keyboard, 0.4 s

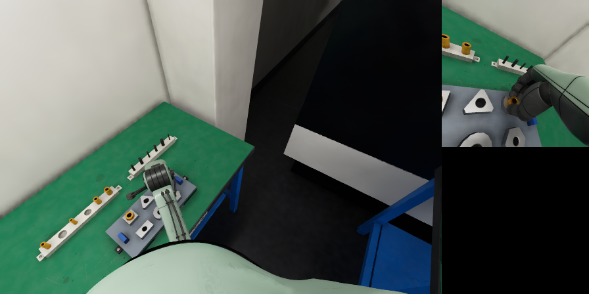R -255 753 419, 0 100 2, -42 -2 91, 17, tips 20 37 148, 31 72 150, 8 74 149, -13 52 67. Base. Camera 819, 0 77 63, 100 0 0

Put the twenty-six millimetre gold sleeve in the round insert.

> f1 z2 thumb 0 -14 4 index 2 8 2 middle 1 8 3
